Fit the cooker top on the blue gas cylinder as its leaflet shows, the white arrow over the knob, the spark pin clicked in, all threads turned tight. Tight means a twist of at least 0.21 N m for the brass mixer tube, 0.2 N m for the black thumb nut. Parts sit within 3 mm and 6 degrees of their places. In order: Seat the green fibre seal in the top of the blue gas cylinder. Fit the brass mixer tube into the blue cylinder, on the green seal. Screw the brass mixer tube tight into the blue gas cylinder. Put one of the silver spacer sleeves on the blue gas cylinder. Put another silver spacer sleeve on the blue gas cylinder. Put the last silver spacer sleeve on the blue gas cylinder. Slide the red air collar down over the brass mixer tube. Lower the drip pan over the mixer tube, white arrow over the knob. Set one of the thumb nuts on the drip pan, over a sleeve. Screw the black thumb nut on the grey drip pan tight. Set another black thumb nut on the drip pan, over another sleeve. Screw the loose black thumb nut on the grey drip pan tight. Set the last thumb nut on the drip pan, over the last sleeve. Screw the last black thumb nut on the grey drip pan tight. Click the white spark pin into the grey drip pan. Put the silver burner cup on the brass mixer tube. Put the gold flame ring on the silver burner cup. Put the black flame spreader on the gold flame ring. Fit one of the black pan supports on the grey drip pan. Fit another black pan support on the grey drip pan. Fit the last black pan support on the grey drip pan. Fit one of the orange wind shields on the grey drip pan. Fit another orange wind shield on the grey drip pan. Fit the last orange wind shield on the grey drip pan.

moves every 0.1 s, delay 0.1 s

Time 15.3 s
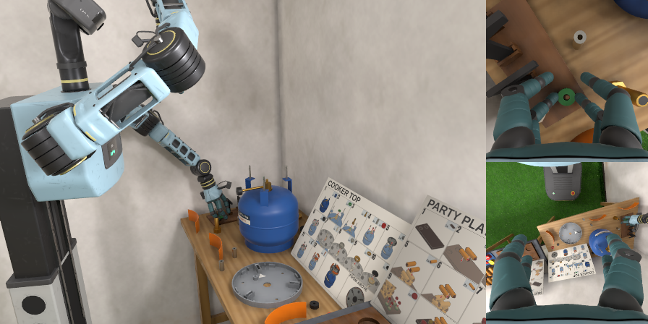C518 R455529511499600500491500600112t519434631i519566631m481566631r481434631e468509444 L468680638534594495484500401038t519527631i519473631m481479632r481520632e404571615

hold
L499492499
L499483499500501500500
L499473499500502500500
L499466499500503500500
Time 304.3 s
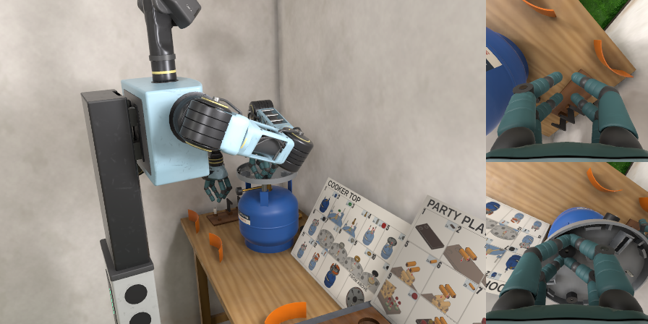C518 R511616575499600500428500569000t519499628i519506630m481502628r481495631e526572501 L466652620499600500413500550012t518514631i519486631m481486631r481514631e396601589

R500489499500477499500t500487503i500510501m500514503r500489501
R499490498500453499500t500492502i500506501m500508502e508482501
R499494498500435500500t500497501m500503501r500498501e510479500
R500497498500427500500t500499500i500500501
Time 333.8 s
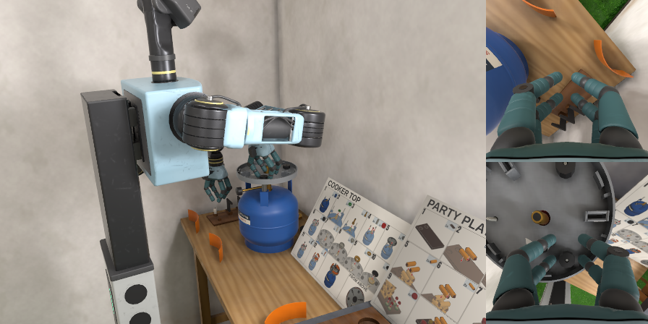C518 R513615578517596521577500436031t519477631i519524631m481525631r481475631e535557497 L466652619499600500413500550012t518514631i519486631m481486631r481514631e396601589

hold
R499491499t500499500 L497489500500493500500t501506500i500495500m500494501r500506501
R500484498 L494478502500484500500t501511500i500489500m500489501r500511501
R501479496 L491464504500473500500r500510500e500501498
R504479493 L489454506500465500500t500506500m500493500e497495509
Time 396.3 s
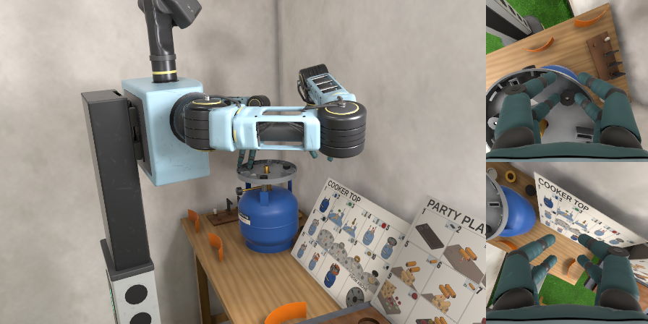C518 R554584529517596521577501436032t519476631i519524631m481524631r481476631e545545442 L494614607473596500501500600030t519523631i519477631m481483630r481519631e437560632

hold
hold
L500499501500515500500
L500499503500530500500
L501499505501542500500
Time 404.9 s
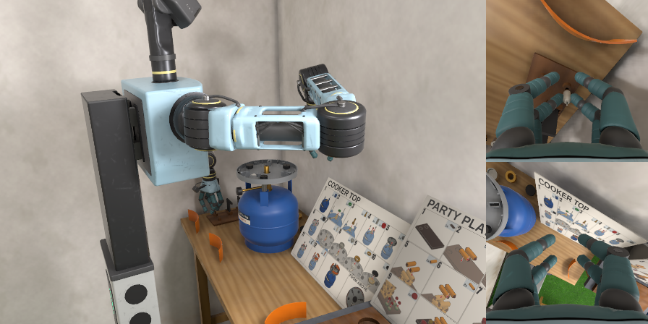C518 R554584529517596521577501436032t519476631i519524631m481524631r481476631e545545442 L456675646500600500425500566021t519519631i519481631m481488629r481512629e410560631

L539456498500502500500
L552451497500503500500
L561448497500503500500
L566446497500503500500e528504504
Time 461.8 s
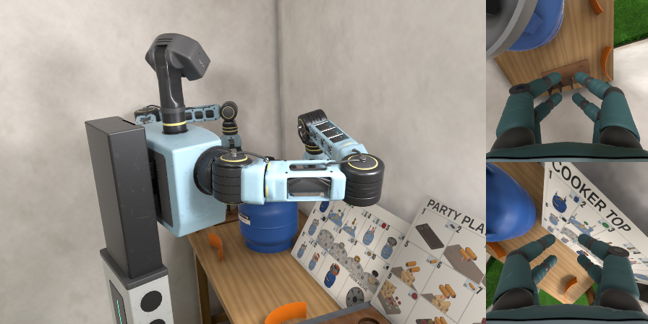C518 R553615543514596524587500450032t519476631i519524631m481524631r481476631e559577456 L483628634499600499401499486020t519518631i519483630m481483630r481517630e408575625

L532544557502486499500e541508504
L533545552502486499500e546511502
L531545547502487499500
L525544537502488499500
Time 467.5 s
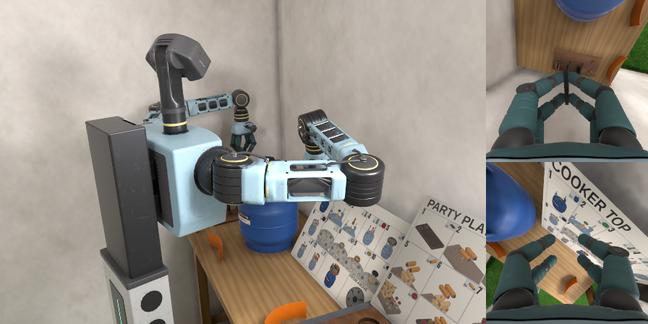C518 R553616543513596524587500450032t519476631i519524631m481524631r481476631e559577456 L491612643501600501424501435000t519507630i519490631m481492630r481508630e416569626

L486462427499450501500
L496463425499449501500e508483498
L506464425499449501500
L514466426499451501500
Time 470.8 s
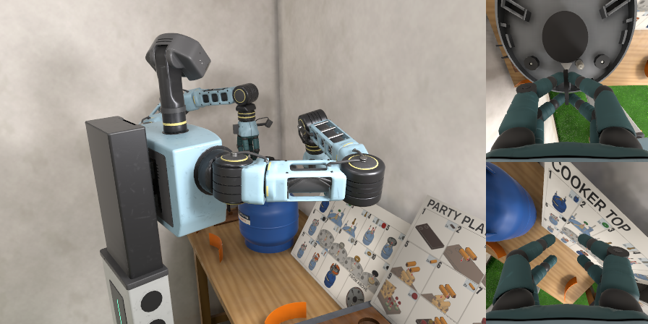C518 R553616543513596524587500450032t519476631i519524631m481524631r481476631e559577456 L499604588500600501532501405000t519507631i519490631m481492630r481508630e432559624

hold
Lt500493496i500513494m500511494r500490495
Lt500500501i500499500m500501500r500501500
Lt500502500i500498500m500498500r500502500
L499499500t500504500i500496500m500496500r500504500
L499493500t500510499i500492500m500491500r500509500
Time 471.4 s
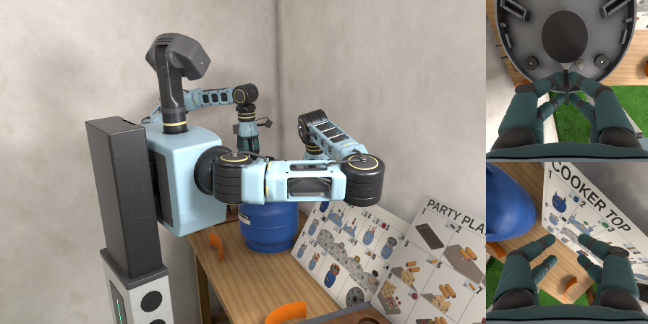C518 R553616543513596524587500450032t519476631i519524631m481524631r481476631e559577456 L499604588500600501532501405005t519509631i519488631m481489631r481511630e432559624

L499485501t500510500i500492500m500491500r500509501
L498481508t500507500i500496500m500494501r500505501
L496482519t500502500m500498500
L494492536
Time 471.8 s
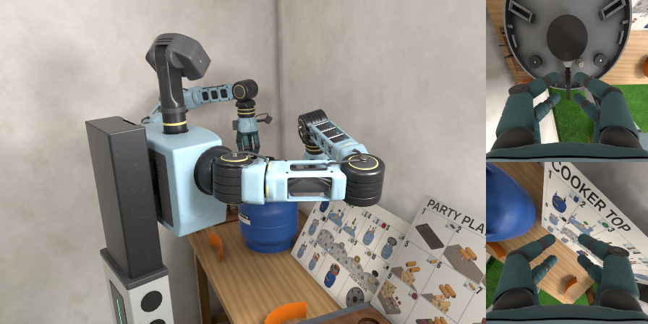C518 R553616543513596524587500450032t519476631i519524631m481524631r481476631e559577456 L498599591500600501532501405021t519518631i519482631m481482631r481518631e431558624

L492502551
L489512564e469514506
L488519572500502500500e469516505
L487522576501511500500e472514503
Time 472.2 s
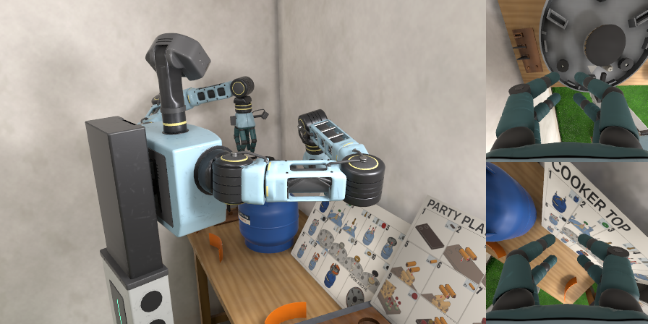C518 R553616543513596524587500450032t519476631i519524631m481524631r481476631e559577456 L496600606500600500532500405020t519518631i519482631m481482631r481518631e425561625

L487525577501521500500
L488529576501533499500
L488534572501542499500
L489541565501548499500
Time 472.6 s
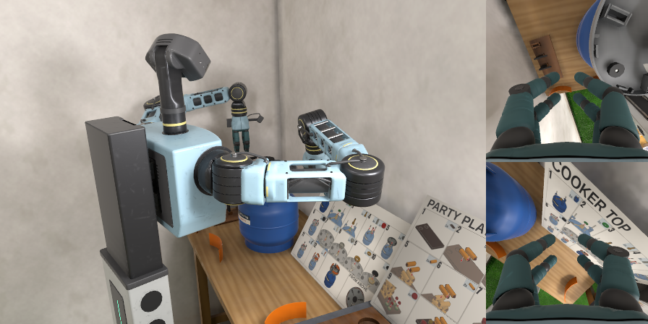C518 R553616543513596524587500450032t519476631i519524631m481524631r481476631e559578456 L490610634501600499502499400020t519518631i519482631m481482631r481518631e415567626

L490548557501551500500
L492556546501553500500
L494563536501553500500e505515501
L496568525501551499500e507514501
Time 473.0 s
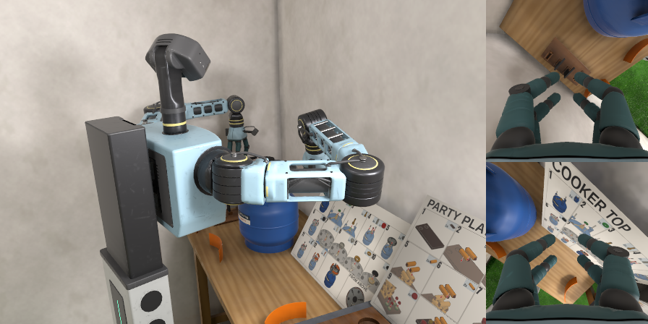C518 R553615543514596524587500450032t519476631i519524631m481524631r481476631e559578456 L487625650500600499453499412020t519518631i519482631m481482631r481518631e414571626

L497570516501547499500
L498565508501539499500
L499556503501530500500
L500543500501520500500
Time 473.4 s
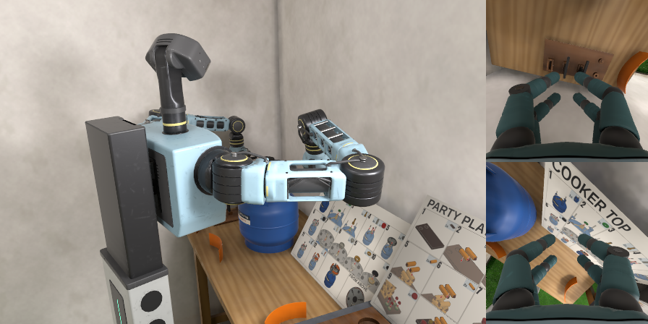C518 R553616543514596524587500450032t519476631i519524631m481524631r481476631e559577456 L486647656500600499416499446020t519518631i519482631m481482631r481518631e416576626

L500531499501513500500
L500517498
hold
hold
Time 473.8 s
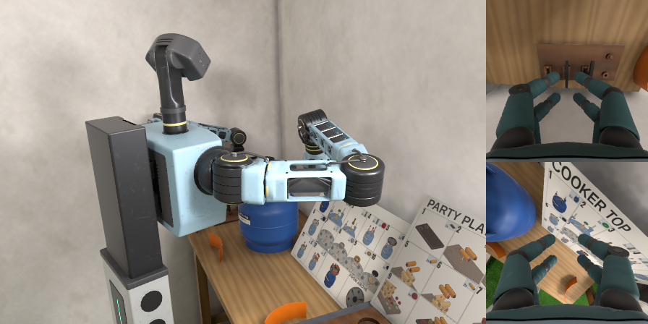C518 R553616543513596524587500450032t519476631i519524631m481524631r481476631e559577456 L486657656500600499409499459020t519518631i519482631m481482631r481518631e419580626

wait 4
L499504499
L499509499
L499514499
L500518499
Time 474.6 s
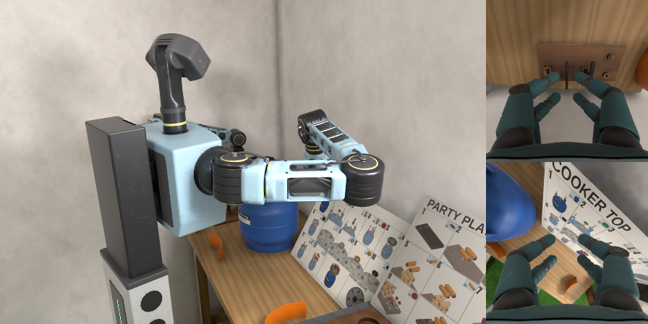C518 R553616543513596524587500450032t519476631i519524631m481524631r481476631e559577456 L486659656500600500409500459020t519518631i519482631m481482631r481518631e419581626

L500520499
L500522499501500499500
L499519499
L499515499
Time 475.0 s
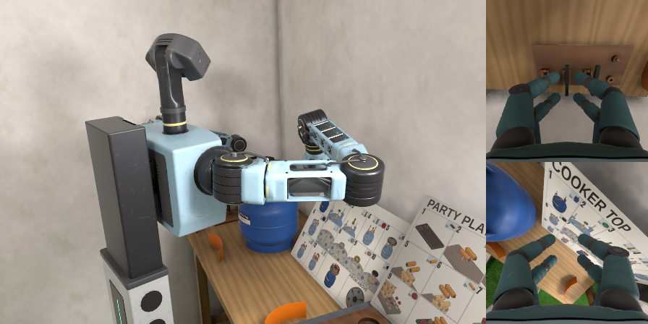C518 R553616543513596524587500450032t519476631i519524631m481524631r481476631e559577456 L486666656500600500409500459020t519518631i519482631m481482631r481518631e421584626

L499510499
L500506499
hold
hold
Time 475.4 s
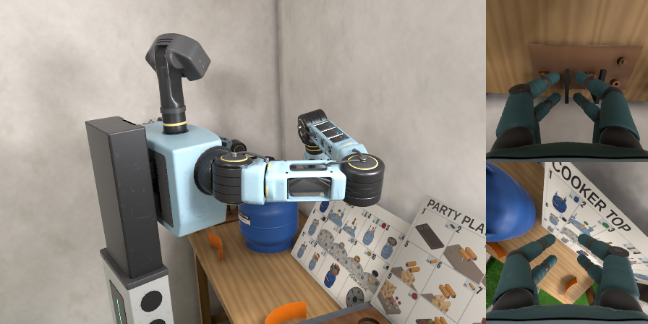C518 R553616543513596524587500450032t519476631i519524631m481524631r481476631e559577456 L486670656500600500409500459020t519518631i519482631m481482631r481518631e422585626

hold
Lt500495500i500505500m500504500r500495500
hold
Li500505500r500495500
Lt500495500i500505500m500504500r500495500
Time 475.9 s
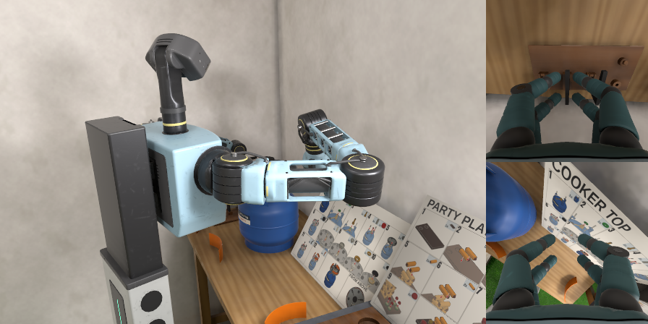C518 R553616543513596524587500450032t519476631i519524631m481524631r481476631e559577456 L486670656500600500409500459013t519514631i519485631m481485631r481514631e422585626

Lt500495500i500505500m500504500r500495500
Li500505500m500504500r500495500
Lt500495500i500505500m500504500r500495500
Lt499500500i500500499m500504500r500495500
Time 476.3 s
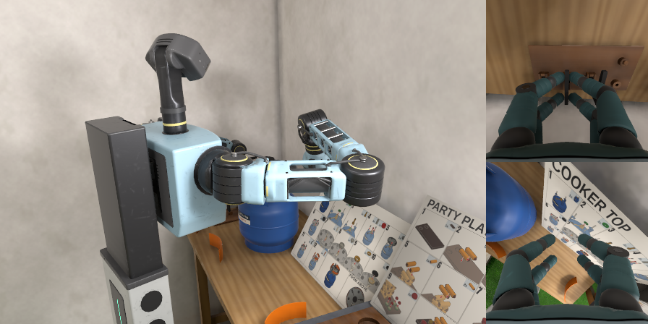C518 R553616543513596524587500450032t519476631i519524631m481524631r481476631e559577456 L486670656500600500409501459004t519510631i519489631m481488631r481510631e422585626

Lt500497499i500505498m500503499r500495498
Lt500492496i500515493m500512494r500487493
Lt500486493i500523488m500521489r500479488
Lt500485492i500524487m500523487r500477486
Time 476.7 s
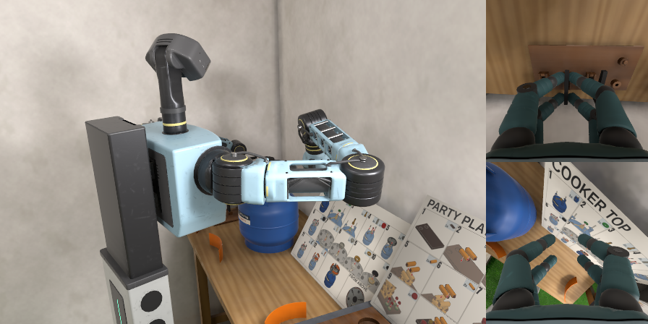C518 R553616543513596524587500450032t519476631i519524631m481524631r481476631e559577456 L486670656500600500409500459001t519508631i519491631m481490631r481507631e422585626

L499498499r500478487
L499493499
L499488499
L500482499
L499479499
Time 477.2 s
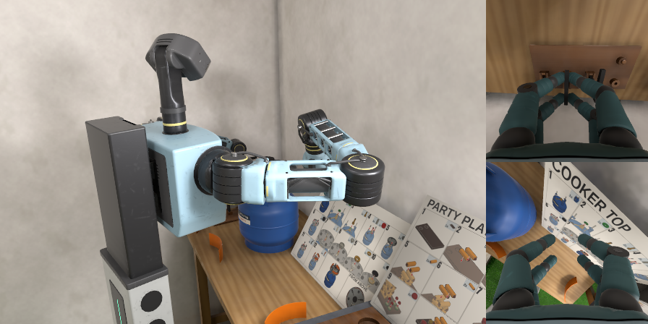C518 R553616543513596524587500450032t519476631i519524631m481524631r481476631e559577456 L486667656500600500409500459000t519508630i519491631m481491630r481507631e421584626

L500474499
L500472499
L500474499e498490501
L499479499e500491501
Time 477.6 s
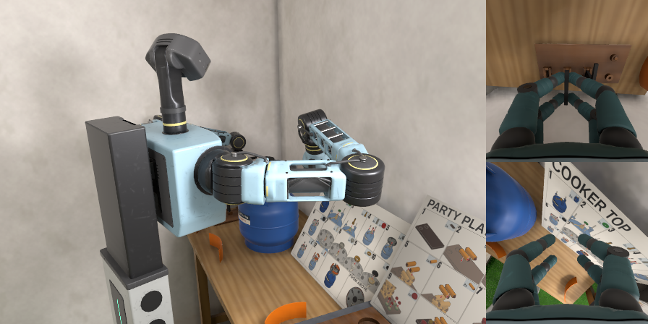C518 R553616543513596524587500450032t519476631i519524631m481524631r481476631e559577456 L486659656501600500409501459000t519508630i519491631m481491630r481507631e418581626

L499487499
hold
L500497499
hold
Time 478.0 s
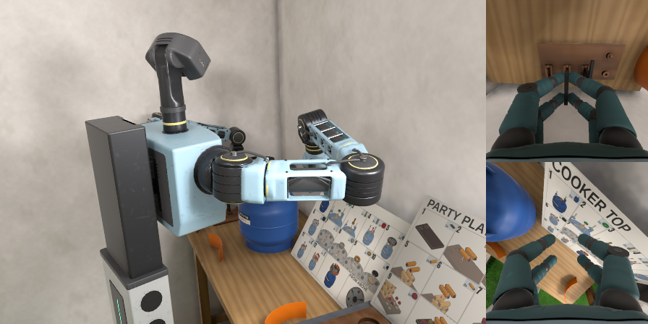C518 R553616543513596524587500450032t519476631i519524631m481524631r481476631e559577456 L486656656500600500409500459000t519508630i519491631m481491630r481507631e418580626

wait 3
R499496499 L500496499
R499491499e500492501 L500490499e502492500
R500483499e500484501 L500482499e502484500
R500476498e500476501 L499475498e502475500
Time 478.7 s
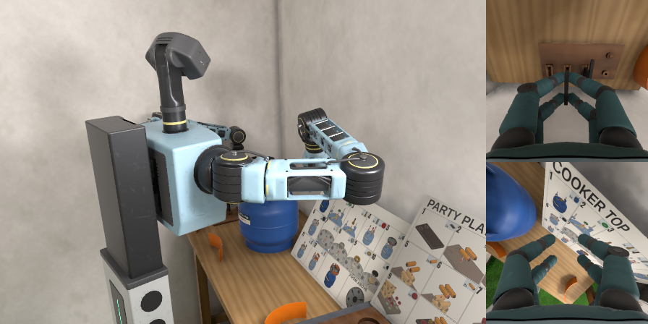C518 R553613543513596524587500450032t519476631i519524631m481524631r481476631e560575456 L486653656500600500409501459000t519508630i519491631m481491630r481507631e418578626

R500470498e500472501 L499469498e502471500
R499464498e500469502 L499463498e501469500
R499464499e500468502 L499463499e501469500
R499466499e500469502 L499466499e502469500
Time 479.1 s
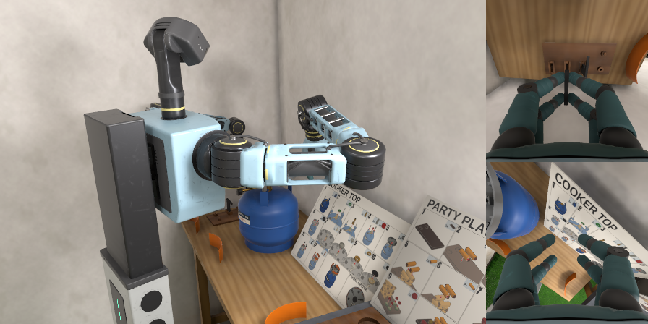C518 R553604543513596524587500450032t519476631i519524631m481524631r481476631e560568456 L486644656501600500409501459000t519508630i519491631m481491630r481507631e418570626

R500468499e500470501 L499468499e502470500
R500470499e500470501 L500469499e503470500
R500469499e500470501 L500468499e503470500
R499471498e500470501 L499470499e503470500
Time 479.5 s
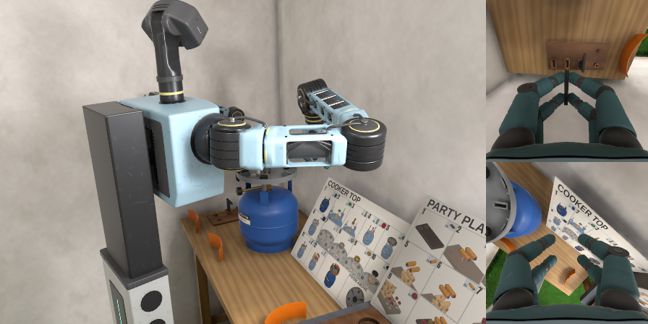C518 R553592543513596524587500450032t519476631i519524631m481524631r481476631e560555456 L486632656500600500409501459000t519508630i519491631m481491630r481507631e418558626

R499470498e500470500 L499470499e502471500
R499471498e500471500 L499470498e502472500
R500470499e500471501 L500470498e502472500
R500472499e500472501 L500471498e503472500
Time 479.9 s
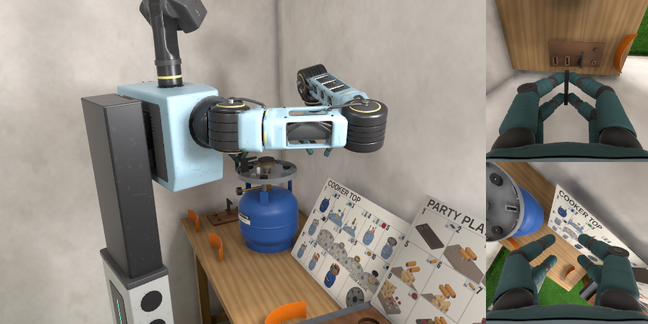C518 R553582543513596524587500450032t519476631i519524631m481524631r481476631e560545456 L486622656500600500409501459000t519508630i519491631m481491630r481507631e418548626

R500473499e500472501 L500472499e503472500
R499476498e500474500 L499475499e504473500
R499481498e500479500 L499481499e504477500
Re500487500 L499488498
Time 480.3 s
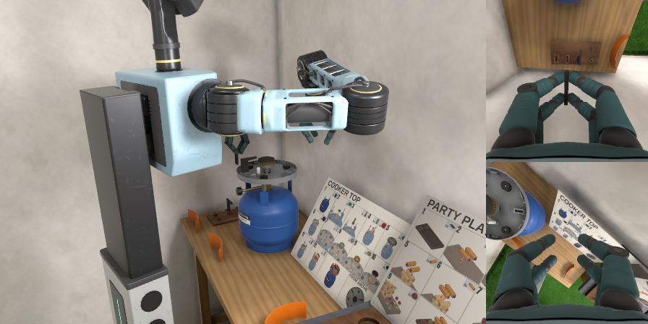C518 R553575543513596524587500450032t519476631i519524631m481524631r481476631e560538456 L486615656500600500409500459000t519508630i519491631m481491630r481507631e418541626

hold
hold
hold
L505493491500503500500
L510487482500507500500
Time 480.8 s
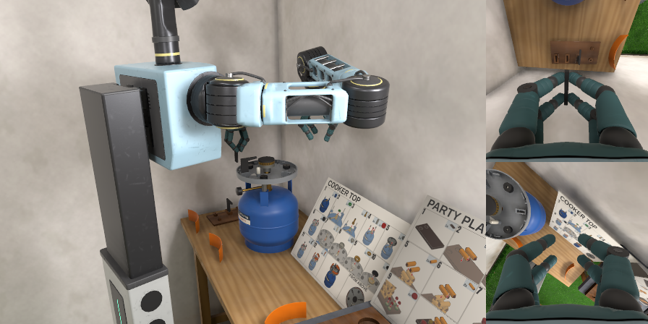C518 R553573543513596524587500450032t519476631i519524631m481524631r481476631e559535456 L486613656500600500409500459000t519508630i519491631m481491630r481507631e418537626

L518480469500511500500
L523475460500514500500
L529470452500516500500
L532467447500518500500
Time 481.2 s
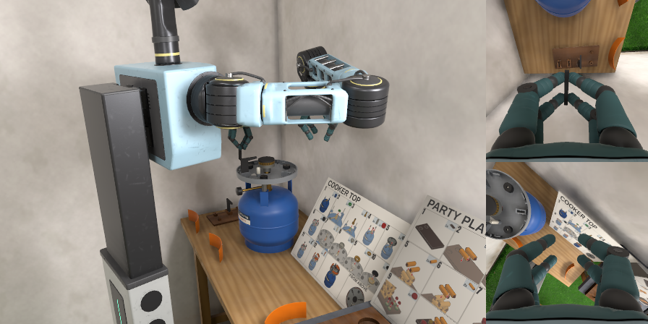C518 R553573543514596524587500450032t519476631i519524631m481524631r481476631e559535456 L493608647500600500404500471000t519508630i519491631m481491630r481507631e420536626

Re500500502 L534465443500520500500e528488498
Re500500502 L535466442500520500500e532487497
L535468442500520500500e537487495
L533474444499519500500t500487494i499523487r499478487e538489493
